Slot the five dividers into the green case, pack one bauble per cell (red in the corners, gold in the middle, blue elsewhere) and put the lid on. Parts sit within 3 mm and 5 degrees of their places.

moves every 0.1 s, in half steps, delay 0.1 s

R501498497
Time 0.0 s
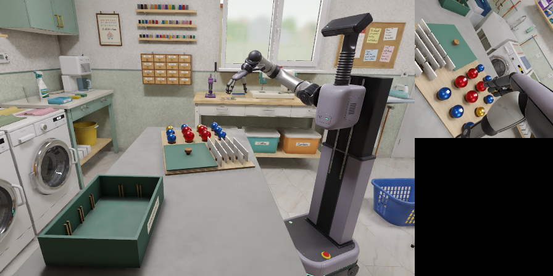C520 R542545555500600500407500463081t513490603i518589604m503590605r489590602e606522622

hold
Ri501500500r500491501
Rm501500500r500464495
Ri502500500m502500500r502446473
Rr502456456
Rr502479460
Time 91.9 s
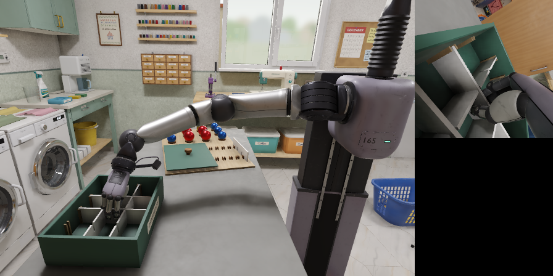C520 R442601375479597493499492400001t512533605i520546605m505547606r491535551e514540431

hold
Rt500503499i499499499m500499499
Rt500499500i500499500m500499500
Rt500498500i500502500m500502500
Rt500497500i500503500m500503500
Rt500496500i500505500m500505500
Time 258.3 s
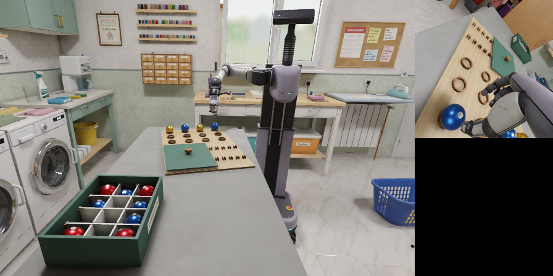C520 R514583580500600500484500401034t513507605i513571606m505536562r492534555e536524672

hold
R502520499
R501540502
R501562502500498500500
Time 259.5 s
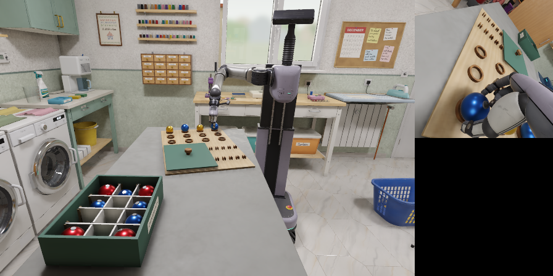C520 R514599581500600500485500401034t513507605i513571606m505536562r492534555e533525670

Ri500497500
Rt500504500i500496500
Rt500499500i500495500
Rt500501500i500499500
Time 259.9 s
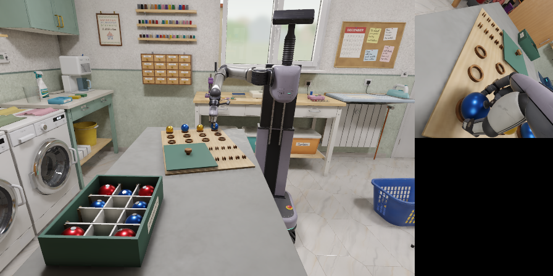C520 R514599581500600500485500401029t513511605i513568606m505536562r492534555e533525670

Rt500504499i500497499m500500499r500500499
Rm500500498r500500498
Rt500506500i500496500m500500497
Rr500500498
Ri500495500m500500498r500500498
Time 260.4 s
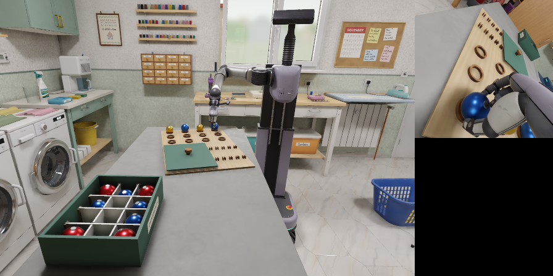C520 R514599581500600500485500401028t513511604i513568605m505536560r492534554e533525670

Rm500500498
Rr500501498
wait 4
R501502497
hold
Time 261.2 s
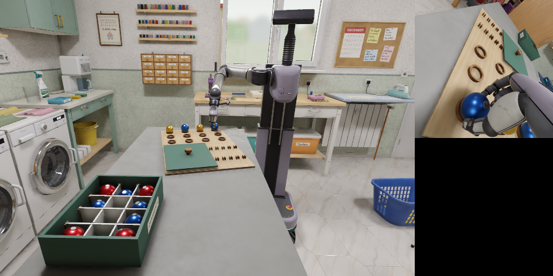C520 R514599581500600500485500401028t513511605i512567606m505536558r492535551e533525670

hold
R501500497
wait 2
R501482497
R501462497
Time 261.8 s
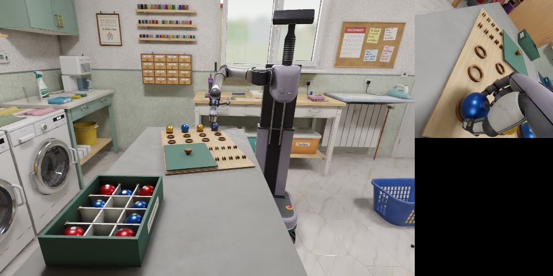C520 R514599581500600500485500401028t513511605i512567605m505536558r492535551e533525670

R503434497
R497412499500502500500
R473404502501508502500
R439410504501514504500
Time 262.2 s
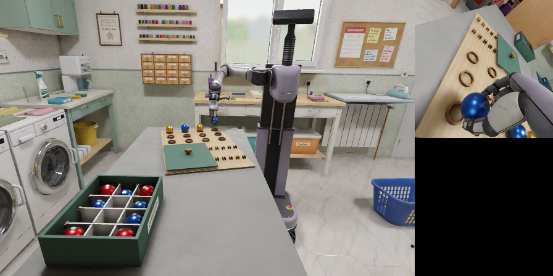C520 R513588581500600500484500401028t513511605i512567605m505536558r492535551e535524672

R402438507504524505500
R378466510505530507500
R363486511505534509500
R359496513506534511500
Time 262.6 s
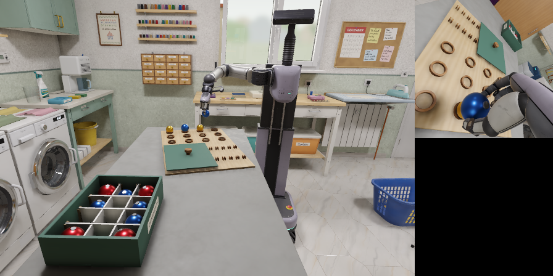C520 R497579582497600502472501404028t513511605i512567605m505536558r492535551e535523671

R357498511506534511500
R355498512504534511500
R355500512504536511500
R355500512507536512500
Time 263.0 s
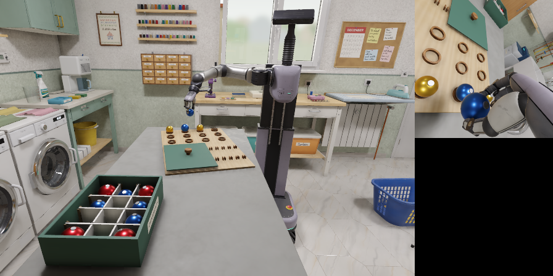C520 R474578584493600506454502411028t513511605i512567605m505536558r492535551e529523665

R355500512507536512500
R355498512507536512500
R359498511507534512500
R365500510506532511500t499505499
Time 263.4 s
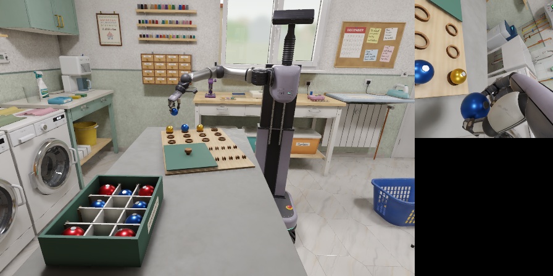C520 R450579587490599511437502422028t513511605i512567605m505536558r492535551e522525654

R388500510504528509500
R415500507504522509500
R450498504
hold
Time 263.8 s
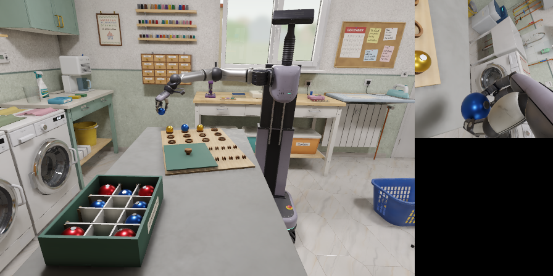C520 R432579588488598515426501433028t512511604i512567605m505536558r492535551e517528640

R492498501
hold
hold
R502498499
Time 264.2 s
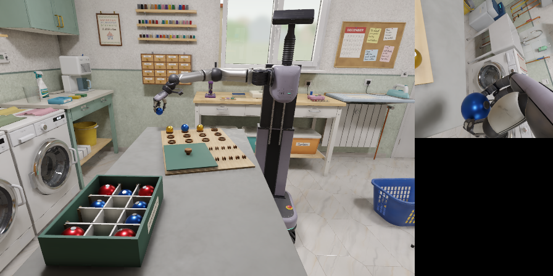C520 R430579589486598516425500434028t512511604i512567605m505536558r492535551e516529636

hold
B504501500
B510501500
B516502500
B521503500
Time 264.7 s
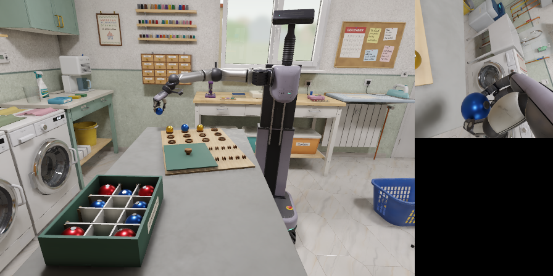C520 R430578587486598515425500434028t512511604i512567605m505536558r492535551e516529635

B526504500
B531504500
B535505500
B540506500
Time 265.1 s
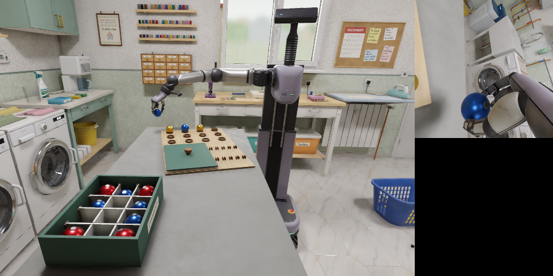C520 R430579576486598516425500434028t512511604i512567605m505536558r492535551e516529623

B544506500
B548507500
B552508501
B556508501
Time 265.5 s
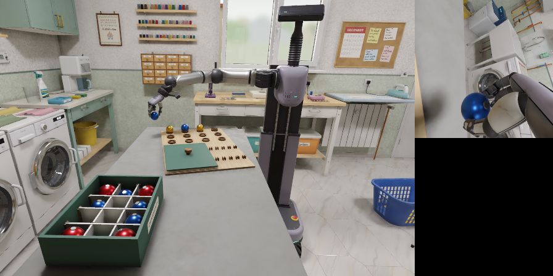C520 R429579556486598516425500434028t512511604i512567605m505536558r492535551e515529604

Rt501505500 B559508500
B562508500
B565509500
B567510500
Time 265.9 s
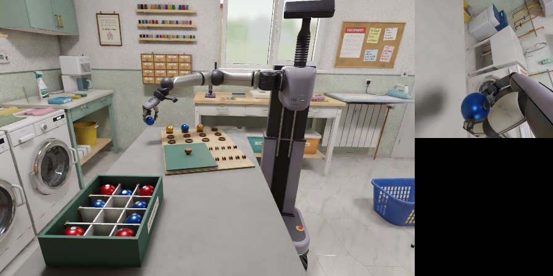C520 R429579530486598516425500434028t512511604i512567605m505536558r492535551e515529577

B568510500
B570510501
B571510501
B572510500
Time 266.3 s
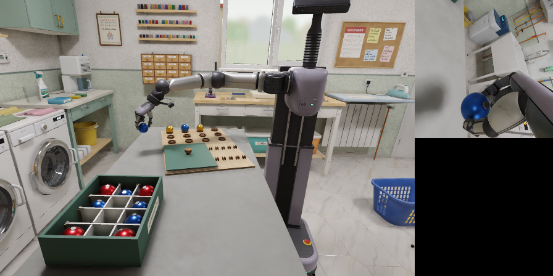C520 R429579499486598516425500433028t512511605i512567605m505536558r492535551e515529547

B572510500
B572510500
B572510500
B571510500
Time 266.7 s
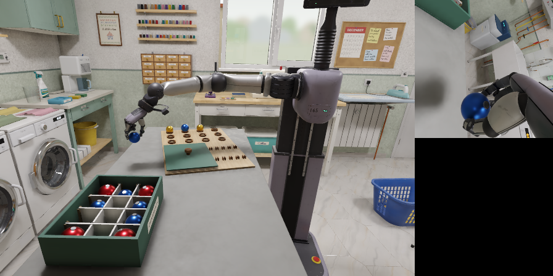C520 R428579466486598516425500433028t512511605i512567605m505536558r492535551e514529514

B570510501
B568510501
B566509500
B564509500
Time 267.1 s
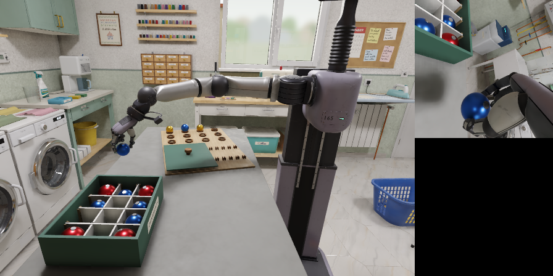C520 R428579434486598516425500433028t512511605i512567605m505536558r492535551e514529483

B561509500
B558508500
B555508500
B551507500
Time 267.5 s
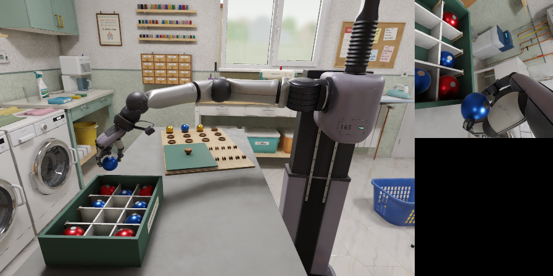C520 R427579407486598516425500433028t512511605i512567605m505536558r492535551e513529455

B547507500
B543506501
B539506501
B534505500
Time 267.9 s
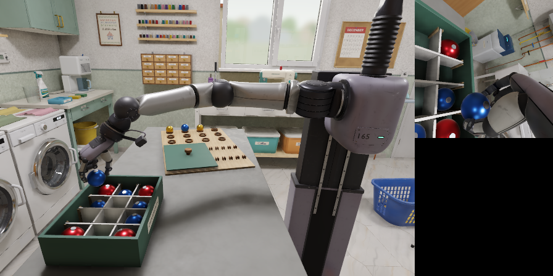C520 R427579385486598516426500433028t512511605i512567605m505536558r492535551e513529433

B530504500
B525503500
B519503500
B514502500
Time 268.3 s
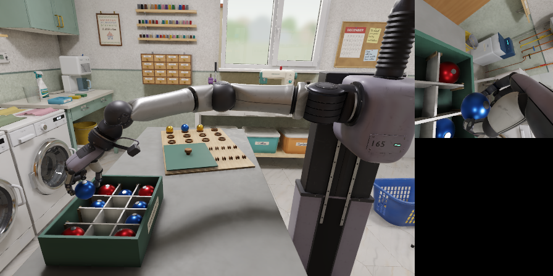C520 R427579371486598516426500433028t512511605i512567605m505536558r492535551e513529420

B509501500
hold
hold
hold
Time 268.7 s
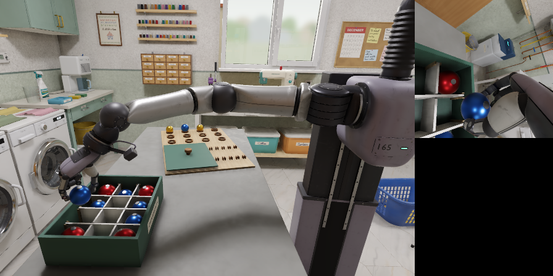C520 R427579367486598516426500433028t512511605i512567605m505536558r492535551e513529415

hold
hold
R503514501
R502532506
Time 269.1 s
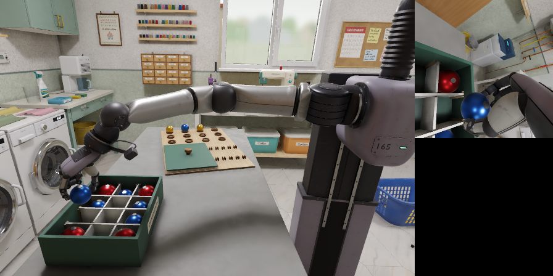C520 R427579367486598516426500433028t512511605i512567605m505536558r492535551e513529416

R503556507
R503570503
R503568501
R502558499
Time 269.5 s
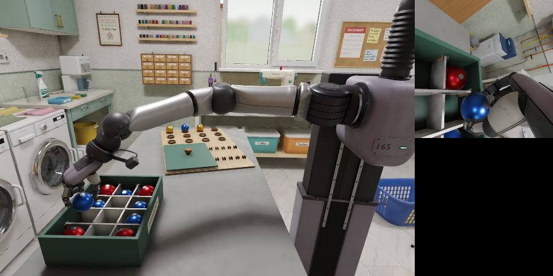C520 R427586368486598516426500433028t512511605i512567605m505536558r492535551e513530415

R502544499
R504532500t500504500i500497500
R504518500t500501500i500499500
Rt500499500i500501500
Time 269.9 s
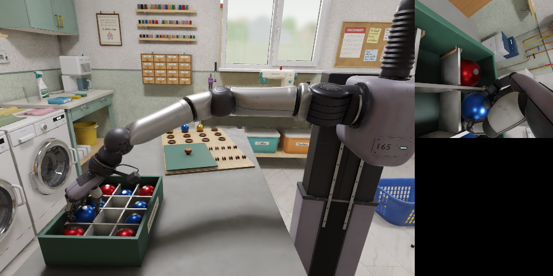C520 R427595368486598516426500433028t512511605i512567606m505536558r492535551e512531412

Rt500498500i500502500
Rt500497500i500502500
Rt500498500
hold
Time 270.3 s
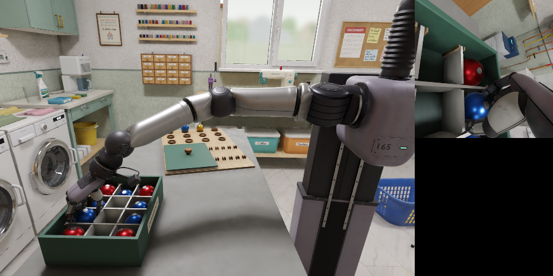C520 R427596368486598516426500433030t512511605i512569606m505536558r492535551e512531412

Rt500497500
hold
Ri500501500
Rt500496500
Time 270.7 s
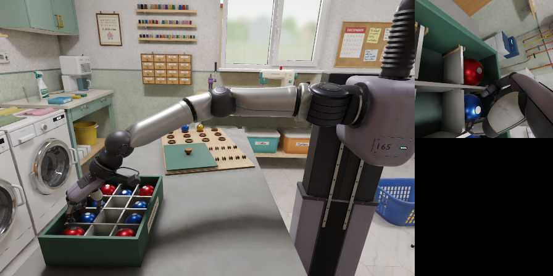C520 R427596368486598516426500433030t512510605i512569606m505536558r492535551e512531412

hold
Ri501502500
Rt500495500
hold
R504488499i500502500
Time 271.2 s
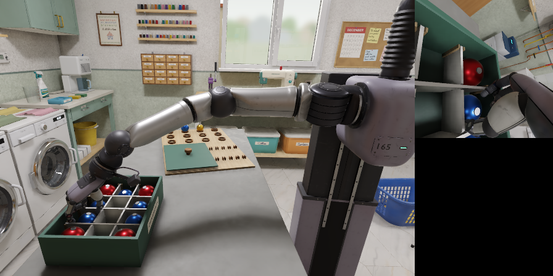C520 R427596368486598516426500433030t513510605i513569606m505536558r492535551e512531412

R504476499t499494500
R504464499t499494499
R504456500
R507438502t500500499i500499500m500500501r500500501
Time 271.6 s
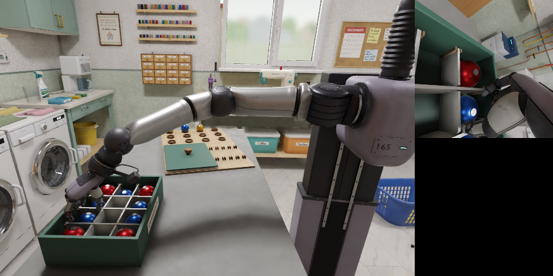C520 R427593368486598516426500433035t512506605i513571606m505536558r492535551e512531413

R515422501500498500500t501504500i500498500m500500505r500499505
R544424503499488496500t501505501i500497500m500500504r500499504
R579440504497476493500i500499500m500500503r500499503
R612466507494464489500t500505500i500497499
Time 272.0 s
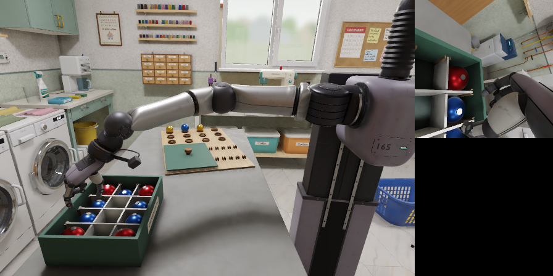C520 R429583368486598515427500432033t512508604i513569606m505536561r492534554e513529418

R633488507493458488500t500501500i500500499
R644502508493454488500i500501500
R650510507492452486500
R652512507492452486500
